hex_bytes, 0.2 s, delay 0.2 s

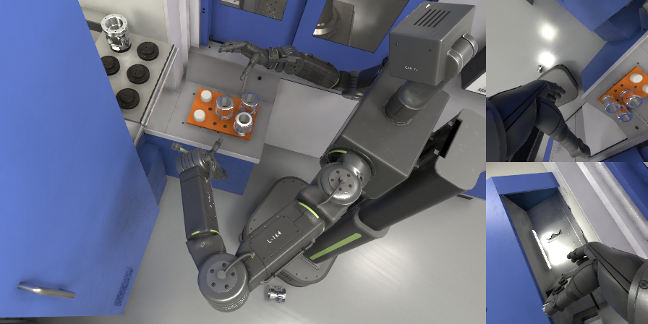R 64 814 671, -73 7 -68, -63 -46 63, 81, tips 12 -10 103, 18 88 105, 3 89 105, -11 90 102, -24 88 86. L 38 939 430, 45 40 80, 0 -90 44, 81, tips 13 15 101, 18 -94 101, 3 -94 103, -10 -95 100, -24 -93 82. Base. Camera 1872, 10 91 40, 99 -11 0

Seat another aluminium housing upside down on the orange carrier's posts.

8008008048008008000008008008008008008008008008008008008008008008008017FD7FB8008008000008008008008008008008008008008008008008008008007D67E682C
